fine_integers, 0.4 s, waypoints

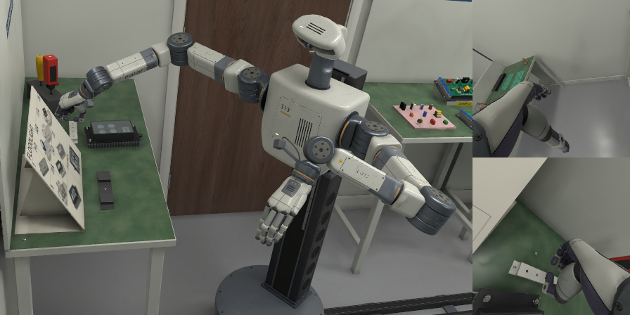R 407 -759 58, -17 -15 -97, 67 -74 -1, 8, tips 17 31 106, 18 63 108, 7 44 74, -10 41 65, -22 39 59. L 524 218 246, 0 0 -100, -100 0 0, 96, tips 15 12 123, 21 -106 124, 4 -106 125, -13 -107 122, -28 -104 102. Base. Camera 1523 749 1130, -70 -48 -53, -63 76 14
40676,-75885,5754,28456,10947,-3301,751,1735,3087,10642,1791,6306,10805,656,4371,7395,-963,4067,6543,-2161,3904,5928,52392,21759,24555,-22223,22204,7,9600,1504,1198,12309,2111,-10565,12424,401,-10619,12530,-1256,-10691,12154,-2815,-10436,10223,0,0,0

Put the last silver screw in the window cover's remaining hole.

43932,-78048,2689,30816,5568,-961,728,1801,3024,10644,1789,6306,10730,653,4382,7358,-964,4073,6553,-2144,3897,5925,52385,21743,24558,-22227,22209,3,9600,1503,1195,12310,2112,-10563,12425,401,-10616,12531,-1257,-10692,12153,-2815,-10435,10223,2,0,2
